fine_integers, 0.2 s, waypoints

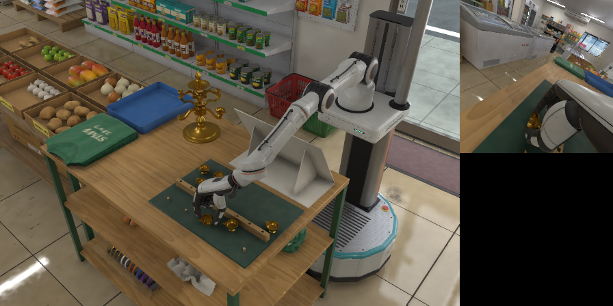R 924 -75 858, 20 -1 -98, 26 -96 6, 22, tips 22 36 177, 22 97 179, 9 62 105, -14 57 93, -31 55 84. Base. Camera 1700 793 2041, -57 -55 -61, -69 73 -1
92406,-7471,85771,30645,4103,3091,2249,2154,3564,17693,2196,9719,17855,878,6166,10545,-1400,5729,9336,-3053,5545,8419,0,0,0

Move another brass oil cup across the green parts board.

92413,-7491,85783,30646,4107,3091,645,2154,3864,17593,2196,9319,17755,878,6166,10445,-1402,5733,9314,-3004,5516,8494,-20,12,0
